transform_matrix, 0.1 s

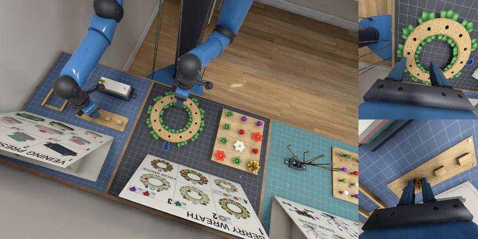R 611 -111 31, 0 0 -100, 12 99 0, 22. L 368 193 98, 0 0 -100, 98 22 0, 60. Base. Camera 693 300 758, -33 -9 -94, -50 86 9
right matrix: -0.992 0.124 -0.003 0.611 0.124 0.992 0.000 -0.111 0.003 -0.001 -1.000 0.031; gripper: 0.022
left matrix: -0.219 0.976 0.002 0.368 0.976 0.219 -0.003 0.193 -0.003 0.001 -1.000 0.098; gripper: 0.060
base: 0.000 0.000 0.000

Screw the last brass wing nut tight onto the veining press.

right matrix: -0.992 0.124 -0.002 0.611 0.124 0.992 0.000 -0.111 0.002 0.000 -1.000 0.031; gripper: 0.000
